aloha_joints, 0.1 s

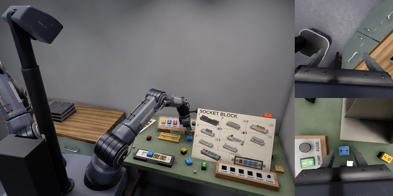R joints 17 66 -18 43 -23 57 76, 621 -509 72, 2 -32 -95, -100 -4 0, 52. L joints 32 15 -9 107 -17 47 -97, 331 471 180, 0 0 -100, 92 40 0, 110. Torso joints 576. Base. Camera -561 -511 877, 88 21 -43, 22 -97 -3
[0.564, 0.259, -0.162, 1.860, -0.301, 0.817, -1.696, 1.00, 0.294, 1.157, -0.309, 0.755, -0.401, 0.992, 1.323, 0.47, 0.576, 0.000, 0.000, 0.000]

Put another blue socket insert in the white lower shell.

[0.564, 0.260, -0.162, 1.859, -0.301, 0.817, -1.696, 1.00, 0.296, 1.167, -0.309, 0.750, -0.401, 0.987, 1.326, 0.47, 0.576, 0.000, 0.000, 0.000]
